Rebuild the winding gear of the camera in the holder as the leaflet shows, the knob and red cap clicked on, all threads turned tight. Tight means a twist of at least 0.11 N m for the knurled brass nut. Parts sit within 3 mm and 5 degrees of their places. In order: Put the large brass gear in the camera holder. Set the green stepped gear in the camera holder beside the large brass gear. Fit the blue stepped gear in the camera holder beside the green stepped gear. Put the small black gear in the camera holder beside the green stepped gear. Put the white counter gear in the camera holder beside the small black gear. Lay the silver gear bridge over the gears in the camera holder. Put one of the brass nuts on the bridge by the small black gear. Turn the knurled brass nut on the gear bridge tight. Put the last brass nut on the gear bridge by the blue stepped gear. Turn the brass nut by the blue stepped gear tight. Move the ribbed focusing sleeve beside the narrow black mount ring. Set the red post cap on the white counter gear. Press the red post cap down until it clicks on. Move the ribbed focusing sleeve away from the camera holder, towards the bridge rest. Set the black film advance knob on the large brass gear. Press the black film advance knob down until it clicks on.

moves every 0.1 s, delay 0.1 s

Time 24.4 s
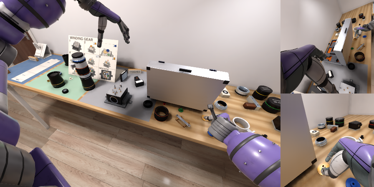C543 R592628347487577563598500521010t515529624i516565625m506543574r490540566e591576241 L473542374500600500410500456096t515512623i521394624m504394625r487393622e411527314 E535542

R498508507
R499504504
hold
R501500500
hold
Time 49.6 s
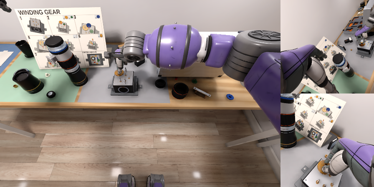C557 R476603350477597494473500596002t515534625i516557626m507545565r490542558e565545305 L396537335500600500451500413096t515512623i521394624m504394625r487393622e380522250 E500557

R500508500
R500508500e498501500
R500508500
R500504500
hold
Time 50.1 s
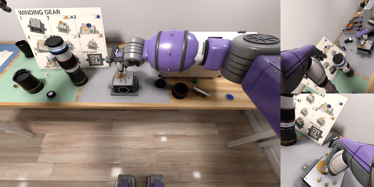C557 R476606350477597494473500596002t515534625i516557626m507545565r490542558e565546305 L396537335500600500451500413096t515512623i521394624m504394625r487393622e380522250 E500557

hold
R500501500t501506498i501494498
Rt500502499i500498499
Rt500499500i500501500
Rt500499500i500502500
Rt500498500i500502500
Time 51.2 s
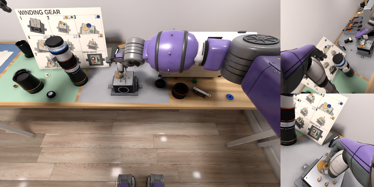C557 R476607350477597494473500596015t515525624i515567625m507544569r490541561e565546305 L396537335500600500451500413096t515512623i521394624m504394625r487393622e380522250 E500557

Rt500501500i500499500m500499504r500499504
Rt500504500m500499504r500499503
R500497500i500497500
R500485500r500500501
R503475497499502500500i500499500
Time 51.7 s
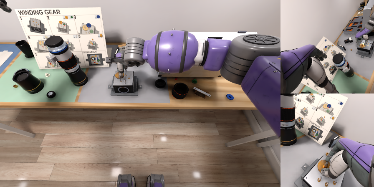C557 R476604350477597494473500596012t515528624i515566625m507543574r490540566e565545305 L396537335500600500451500413096t515512623i521394624m504394625r487393622e380522250 E500557

R515475484499509502500
R529482469499516504500e533497492
R539491460499521505500e539503487
R545496457500524506500e539509483
R551499462500526506500e540512479
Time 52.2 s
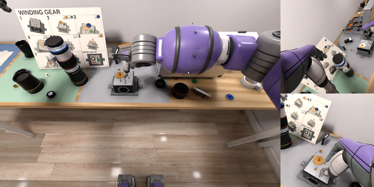C557 R489596336470595500499500600011t515528624i515565625m507543574r490540566e582545300 L396537335500600500451500413096t515512623i521394624m504394625r487393622e380522250 E500557

R557500469500528506500e541511475
R561500478501528506500e540507471
R563501485502528506500e541504468
R563502492503527505500e538502466
R563504498503527505500e534500465
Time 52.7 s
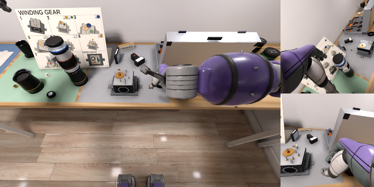C557 R524595325463590523552500585011t515528624i515565625m507543574r490540566e604548284 L396538335500600500451500413096t515512623i521394624m504394625r487393622e380522250 E500557

R563508505504528505500e529499467
R561512511504529505500e522501472
R556518519505529504500e512504482
R549522526506529503500e502508493
R543527532506528502500e494512502
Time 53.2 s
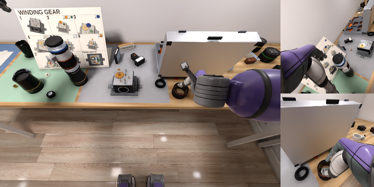C557 R554601332472585545586501551011t515528624i515565625m507543574r490540566e614549272 L396537335500600500451500413096t515512623i521394624m504394625r487393622e380522250 E500557

R537529535506526502500e488515509
R529525530505521501500
R520518522504515500500
R511509513502508500500
R503504504500503500500
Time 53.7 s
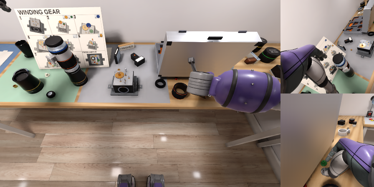C557 R571613348491579560599501515011t515528624i515565625m507543574r490540566e608555275 L396537335500600500451500413096t515512623i521394624m504394625r487393622e380522250 E500557

hold
hold
R505505502501500499500e501508493
R512511504e502512489
R515514504
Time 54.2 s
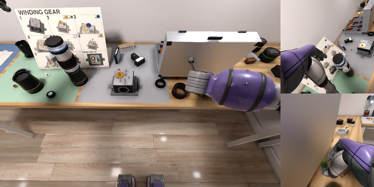C557 R572615349492579561599500514011t515528624i515565625m507543574r490540566e608559273 L396537335500600500451500413096t515512623i521394624m504394625r487393622e380522250 E500557

R514512505501499500500
R511512506
R508513507
R503512507
R501510507
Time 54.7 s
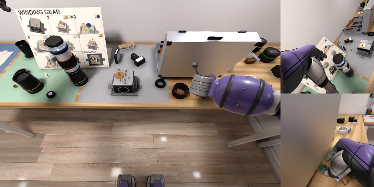C557 R578622352491579561599500515011t515528624i515565625m507543574r490540566e608560272 L396537335500600500451500413096t515512623i521394624m504394625r487393622e380522250 E500557

R500509507e493510501
R499509507e493511500
Re495506500
hold
R500500500
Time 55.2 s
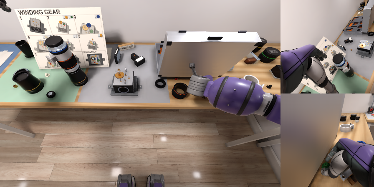C557 R578626355491579561599500514011t515528624i515565625m507543574r490540566e606564272 L396537335500600500451500413096t515512623i521394624m504394625r487393622e380522250 E500557

hold
Rt500503500i500498500
Rt500505500i500496500
R500500500i500496500
Rt500505500i501495500
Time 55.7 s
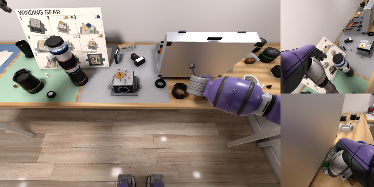C557 R578626355491579561599500515005t515533624i515562625m507543574r490540566e606564272 L396538335500600500451500413096t515512623i521394624m504394625r487393622e380522250 E500557

Rt500505500i501495500
Ri501495500
Rt500501499i500499499
Rt500505498i500495498m500500499r500500499
Rt500507497i500493497m500500497r500500497
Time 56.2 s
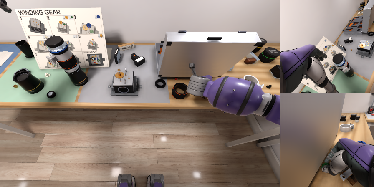C557 R578626355491579561599500515001t515535624i516559625m507543574r490540566e606564272 L396538335500600500451500413096t515512623i521394624m504394625r487393622e380522250 E500557

Rt500507498i501494498
Rm500500497r500500497
Rm500500497r500500497
Rm500500497
R500499499m500500497r500500497
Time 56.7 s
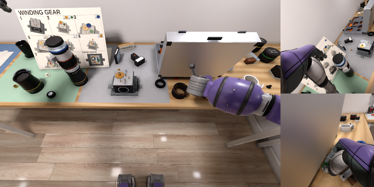C557 R578626355491579561599500515001t515535624i516558625m507544568r490540561e606564272 L396538335500600500451500413096t515512623i521394624m504394625r487393622e380522250 E500557

R501495496
R501490492m500500497r500501498
R501487490
R500486490500499500500
R491481492500493500500t501506498m500501499r500501499
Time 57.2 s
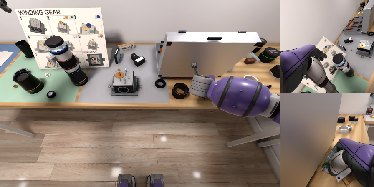C557 R578620351490579561599500516001t515535624i516558625m507544565r490541558e609562270 L396538335500600500451500413096t515512623i521394624m504394625r487393622e380522250 E500557

R481474492500485500500
R471468491500479500500
R463466488500474500500e514480493
R456472486500471500500e511483495
R450481484500470500500e506490497
